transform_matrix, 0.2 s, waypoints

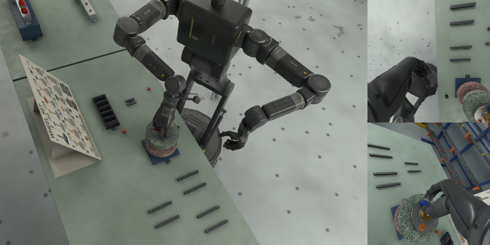R 502 93 1050, -1 0 -100, 98 20 -1, 23, tips 15 28 125, 23 66 126, 7 66 125, -10 40 66, -22 39 60. L 392 320 1047, 8 -75 -66, 1 -66 75, 40, tips 15 -19 124, 21 -74 125, 4 -75 125, -12 -75 122, -28 -77 109. Base. Camera 1213 455 2294, -53 -21 -82, -52 85 11
right matrix: -0.199 0.980 -0.006 0.502 0.980 0.199 -0.002 0.093 -0.001 -0.006 -1.000 1.050; gripper: 0.023; thumb: 0.015 0.028 0.125; index: 0.023 0.066 0.126; middle: 0.007 0.066 0.125; ring: -0.010 0.040 0.066; little: -0.022 0.039 0.060
left matrix: 0.997 0.008 0.083 0.392 0.068 -0.657 -0.751 0.320 0.048 0.754 -0.655 1.047; gripper: 0.040; thumb: 0.015 -0.019 0.124; index: 0.021 -0.074 0.125; middle: 0.004 -0.075 0.125; ring: -0.012 -0.075 0.122; little: -0.028 -0.077 0.109
base: 0.000 0.000 0.000

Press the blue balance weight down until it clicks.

right matrix: -0.211 0.977 -0.005 0.502 0.977 0.211 0.001 0.093 0.002 -0.004 -1.000 1.051; thumb: 0.016 0.028 0.125; middle: 0.007 0.067 0.126; ring: -0.010 0.040 0.065; little: -0.021 0.039 0.060
left matrix: 0.997 0.008 0.083 0.393 0.068 -0.657 -0.751 0.320 0.049 0.754 -0.655 1.047; ring: -0.012 -0.073 0.122
